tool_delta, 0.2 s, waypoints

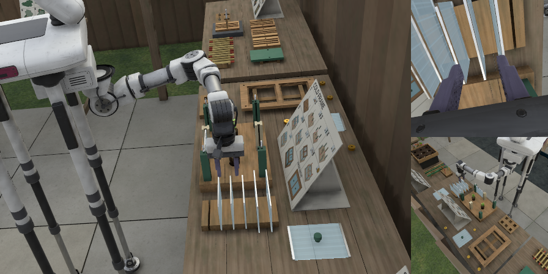R -29 870 1067, 0 100 0, -100 0 3, 44. Base. Camera 1058, -6 56 82, 99 11 0

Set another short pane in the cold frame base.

R509496528501501500500 B500500500
